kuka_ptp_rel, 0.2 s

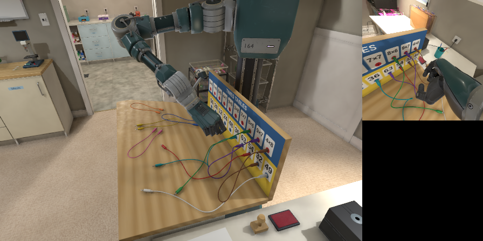R joints 75 72 -109 126 94 -31 -10, 324 -112 225, -30 19 -94, 55 84 -1, 12, tips 17 28 106, 17 66 108, 6 43 74, -10 40 66, -21 39 59. Torso joints 858. Base. Camera 963 -49 689, -80 -24 -55, -26 96 -4

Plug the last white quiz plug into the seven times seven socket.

PTP_REL {A1 2.83, A2 -1.56, A3 1.02, A4 -6.81, A5 13.41, A6 -9.64, A7 -21.26}
GRIP(11.9)
SET_torso({t1 1.0})
